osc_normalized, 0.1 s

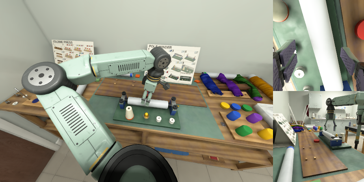R 590 -51 124, 3 10 -99, 93 -36 -1, 76. Base. Head 2 45. Camera 237 3 531, 71 2 -71, 3 -100 0

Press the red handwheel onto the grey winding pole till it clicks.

[0.071, -0.002, -0.002, 0.021, 0.002, 0.312, -0.27, 0.000, 0.000, 0.000, 0.000, 0.000]
